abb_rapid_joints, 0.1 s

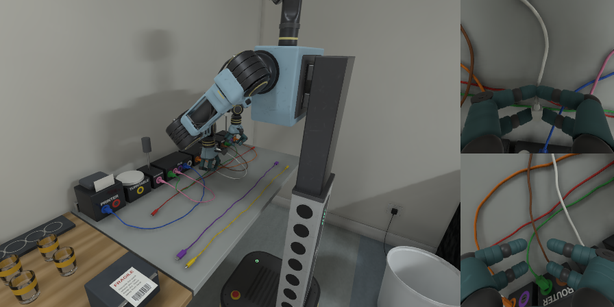R joints 70 61 -108 100 75 -57 -10, 405 -297 55, -3 3 -100, 60 80 1, 24, tips 19 -20 110, 19 20 109, -19 20 109, -19 -20 109. L joints 45 15 -85 85 51 -81 -10, 366 1 28, -7 -1 -100, -16 99 0, 0, tips 19 5 108, 19 -7 110, -19 -12 108, -19 12 108. Torso joints 801. Base. Camera -232 823 566, 47 -79 -40, -85 -52 2
T_ROB_R: MoveAbsJ [70.3,61.3,-108.3,99.8,75.1,-57.1,-9.5], vmax, fine, tool0;
T_ROB_R: g_MoveTo 23.7;
T_ROB_R: Set_thumb [18.6,-20.1,109.6];
T_ROB_R: Set_index [18.6,19.7,109.0];
T_ROB_R: Set_middle [-18.6,20.4,109.1];
T_ROB_R: Set_ring [-18.6,-20.1,109.2];
T_ROB_L: MoveAbsJ [45.4,14.7,-84.6,84.6,51.2,-80.8,-9.8], vmax, fine, tool0;
T_ROB_L: g_MoveTo 0.0;
T_ROB_L: Set_thumb [18.6,5.1,108.4];
T_ROB_L: Set_index [18.6,-7.0,110.0];
T_ROB_L: Set_middle [-18.6,-12.4,107.9];
T_ROB_L: Set_ring [-18.6,12.3,107.8];
Set_torso [800.7];
Set_base [0.0,0.0,0.0];

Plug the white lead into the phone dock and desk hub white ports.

T_ROB_R: MoveAbsJ [68.1,69.6,-107.3,102.0,75.9,-54.7,4.2], vmax, fine, tool0;
T_ROB_R: g_MoveTo 23.9;
T_ROB_R: Set_thumb [18.6,-20.9,109.3];
T_ROB_R: Set_middle [-18.6,20.2,109.0];
T_ROB_R: Set_ring [-18.6,-20.3,109.0];
T_ROB_L: MoveAbsJ [43.0,16.1,-85.4,88.3,48.7,-80.8,-4.0], vmax, fine, tool0;
T_ROB_L: Set_thumb [18.6,-1.5,103.7];
T_ROB_L: Set_index [18.6,4.8,100.1];
T_ROB_L: Set_middle [-18.6,-4.1,102.7];
T_ROB_L: Set_ring [-18.6,3.8,102.1];
Set_base [0.2,0.0,0.0];
